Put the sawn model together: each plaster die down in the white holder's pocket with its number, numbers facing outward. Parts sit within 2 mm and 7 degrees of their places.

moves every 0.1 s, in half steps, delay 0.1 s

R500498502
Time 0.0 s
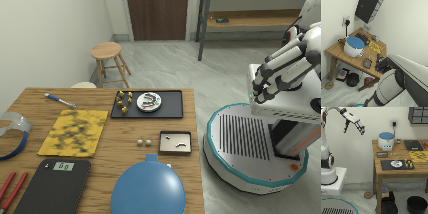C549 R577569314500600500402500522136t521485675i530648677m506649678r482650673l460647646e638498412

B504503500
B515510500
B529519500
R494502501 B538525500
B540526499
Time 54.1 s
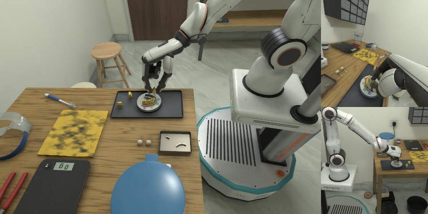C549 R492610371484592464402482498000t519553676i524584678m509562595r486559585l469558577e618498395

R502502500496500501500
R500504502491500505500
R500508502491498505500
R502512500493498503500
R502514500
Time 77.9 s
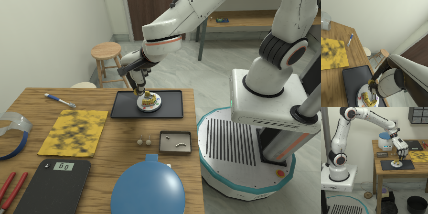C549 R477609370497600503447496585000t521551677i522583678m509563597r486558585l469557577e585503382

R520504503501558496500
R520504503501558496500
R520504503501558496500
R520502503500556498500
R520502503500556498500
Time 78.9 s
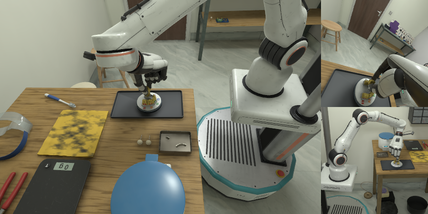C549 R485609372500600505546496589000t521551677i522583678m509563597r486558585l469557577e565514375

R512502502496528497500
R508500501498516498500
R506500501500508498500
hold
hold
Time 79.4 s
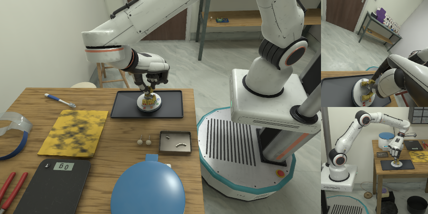C549 R488610372503600504565495576000t521551677i522583678m509563597r486558585l469557577e561517376

hold
R504500503498498502500
R506502503
R508504503500498502500
R506508501
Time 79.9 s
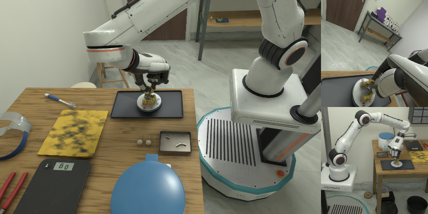C549 R488611373502600503564496576000t521551677i522583678m509563597r486558585l469557577e562516377

R504512501500500502500
R502516502
R502516502
R502516500
R504514501
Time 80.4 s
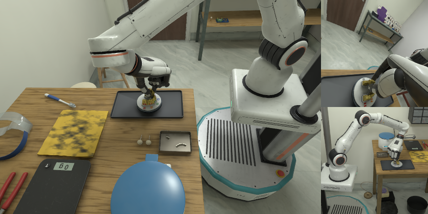C549 R489615373501600503564497577000t521551677i522583678m509563597r486558585l469557577e561516376

R504512503
R502508502
R502506500
R502504500
R502504500
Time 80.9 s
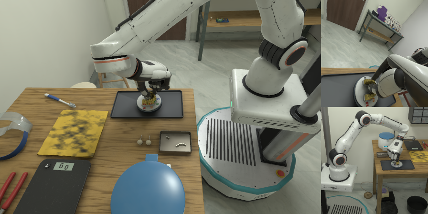C549 R489618373501600503564497577000t521551677i522583678m509563597r486558585l469557577e560517376

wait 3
Rt500503499i501496499m500500499
Rt500501500i500499500
Rt500499500i500501500m500500501
Rt500499500i500501500m500500501
Rt500498500i500502500
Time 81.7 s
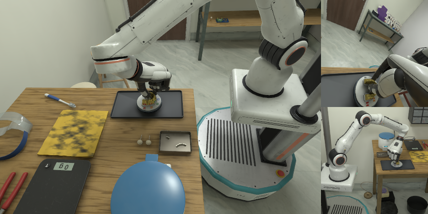C549 R489619373501600503564497577002t521550677i522584679m509563597r486558585l469557577e560517376

R502498502t500497500i499502500
Rt500495500i499505500m500500501r500500501l500500501
Rm500500503r500500503l501499503
Rt500498500i500502500r500499506l501498504
Rm499500503r500499506l501498504
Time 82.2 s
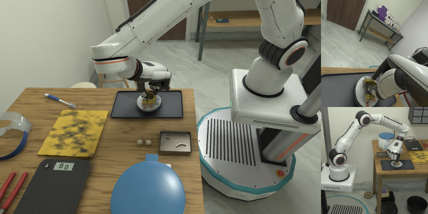C549 R489619373501600503564497577008t521546677i522588679m510563599r486558587l470556580e560517376

Rt500499500m499500503r500500503l500500503
Ri500499500m499500503r500500503l500500502
Ri500499499m500500503l500500502
hold
Rm500499502
hold
R502494500
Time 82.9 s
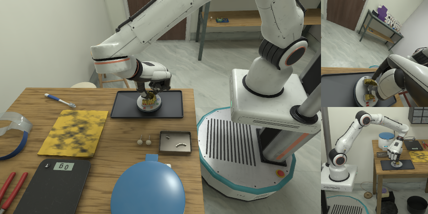C549 R489619373501600503564497577008t522546677i522587678m509562605r486557594l469555585e560517376

R502486500t499499499
R502478500
R504472503t500501500
R504468501
R504462499500498500500t500496500i499505500
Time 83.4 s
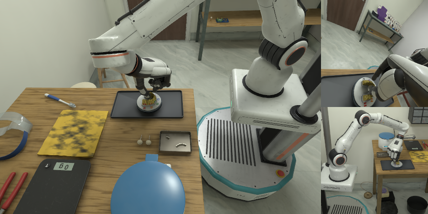C549 R489614373501600503564497577008t521545676i522587678m509562605r486557594l469555585e562516376

R513454494500492500500t500490500i499511500
R522446488500486500500t500485500i499514500
R536438478500478500500
R547436472498472500500
R550444470498468502500
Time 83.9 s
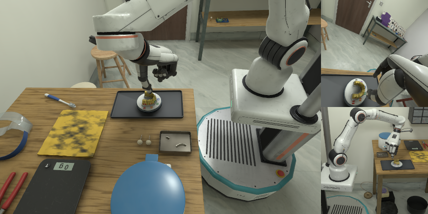C549 R496598368500600502551499586030t521531676i521601678m509562605r486557594l469555585e574508378

R547454474498470500500
R536470480498478498500
R522484488498486498500
R511496496
R504498501
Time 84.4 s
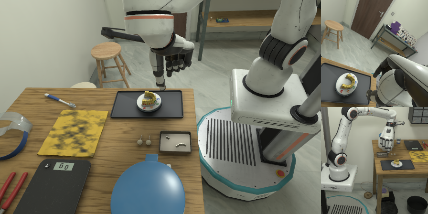C549 R504591363500600500534500594030t521530676i521602678m509562605r486557594l469555585e585504380

R502498502500500500500
hold
hold
hold
hold
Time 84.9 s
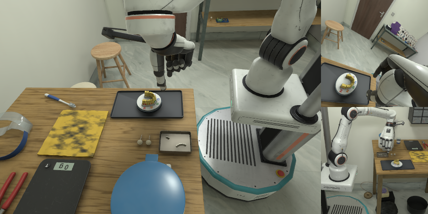C549 R504591363500600500534500594030t521530676i521602678m509562605r486557594l469555585e585504380

hold
hold
hold
hold
hold
